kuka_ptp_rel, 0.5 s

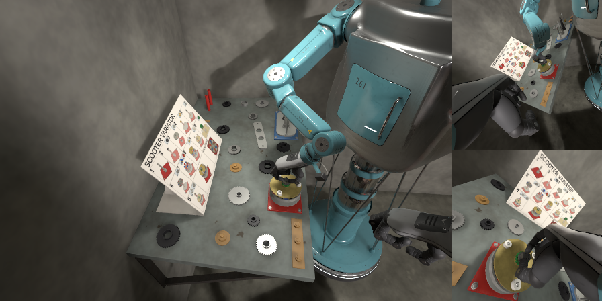R joints 68 -2 -103 90 41 -108 141, 390 5 99, 1 0 -100, 70 -71 0, 7, tips 18 31 107, 19 60 109, 6 45 63. L joints 38 87 -35 113 113 -64 -46, 373 351 283, 0 0 -100, -42 91 0, 14, tips 17 -27 106, 17 -68 108, 6 -44 74. Torso joints 429. Base. Camera 692 438 757, -18 -71 -69, -93 35 -12

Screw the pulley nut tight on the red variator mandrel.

R: PTP_REL {A1 0.42, A2 0.30, A3 -0.51, A4 0.77, A5 -0.43, A6 0.66, A7 -1.15}
R: SET_thumb({thumb_x 0.0, thumb_y -8.3, thumb_z 3.8})
R: SET_index({index_x -1.3, index_y 9.0, index_z 4.9})
L: PTP_REL {A1 -0.03, A2 -0.01, A3 -0.01, A4 -0.12, A5 0.07, A6 -0.02, A7 -0.14}
L: GRIP(14.9)
